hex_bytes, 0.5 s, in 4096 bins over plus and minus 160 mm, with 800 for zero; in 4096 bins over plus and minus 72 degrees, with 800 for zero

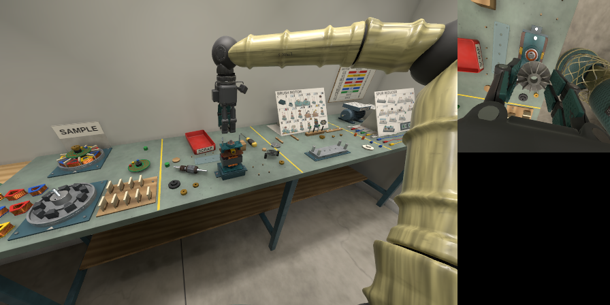R -9 231 549, -1 100 0, 25 0 -97, 53. Base. Head -15 33. Camera 479, 0 54 84, 100 0 0

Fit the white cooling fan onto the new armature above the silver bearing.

8E57739E5800802791939800800800800800
